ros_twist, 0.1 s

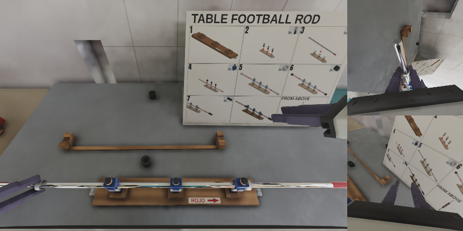R 433 -331 988, 58 40 -71, 57 -82 0, 42. L 255 391 888, 61 -71 -36, 50 0 86, 27. Base. Head 0 52. Camera 145 0 1350, 62 0 -79, 0 -100 0

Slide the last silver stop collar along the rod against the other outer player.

right_twist: {linear: {x: 0.000, y: 0.000, z: 0.000}, angular: {x: 0.00, y: 0.00, z: 0.00}}
right_gripper: {position: 0.042}
left_twist: {linear: {x: 0.004, y: -0.218, z: 0.000}, angular: {x: 0.00, y: 0.00, z: 0.00}}
left_gripper: {position: 0.000}
cmd_vel: {linear: {x: 0.000, y: 0.000}, angular: {z: 0.00}}
head: {pan: 0.00, tilt: 0.00}
